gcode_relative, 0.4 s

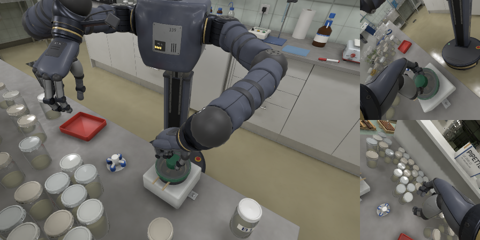R 609 -70 253, 0 0 -100, 100 0 0, 37, tips 15 21 124, 23 73 125, 6 73 125, -10 40 66, -22 39 60. L 586 183 107, 0 1 -100, 51 86 1, 28, tips 5 -26 123, 25 -66 124, 9 -71 125, -10 -40 60, -20 -40 54. Base. Camera 931 271 535, -76 -18 -63, -27 96 5

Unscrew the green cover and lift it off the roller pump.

T1 G91 G1 X0.0 Y0.0 Z0.0 A0.0 B0.0 C0.0 S37.3
T2 G91 G1 X0.5 Y0.3 Z-0.1 A0.0 B0.0 C43.6 S14.1
T2 M100 (thumb) 2.5 -0.6 -0.6
T2 M100 (ring) -0.4 -0.8 -1.5
T2 M100 (little) -0.5 -0.5 -1.1
